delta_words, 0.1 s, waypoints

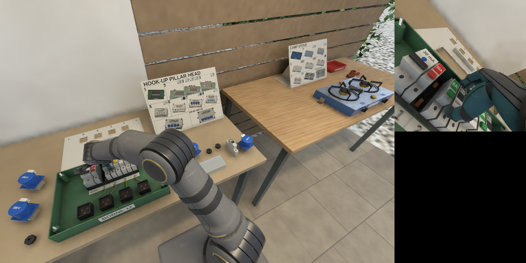R -369 592 407, 0 100 0, -44 0 90, 40, tips 12 11 104, 18 64 105, 3 64 105. Base. Camera 662, 0 70 71, 100 0 0

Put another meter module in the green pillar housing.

R up 2 open 3t500499500i500501500m500501500 B500499500
